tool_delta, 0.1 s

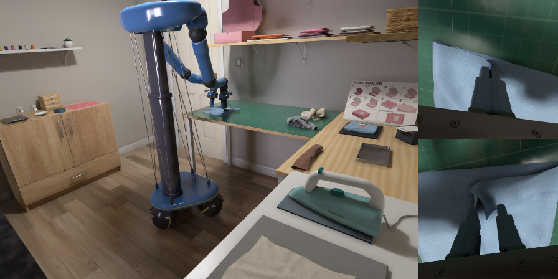R 106 532 2178, 1 100 0, -65 0 -76, 26. L -10 540 2290, -17 97 -17, 69 24 68, 2. Base. Camera 1380, -2 36 93, 100 6 0

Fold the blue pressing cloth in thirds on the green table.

R501500512500500500500 L500500500500500500499 B500500500
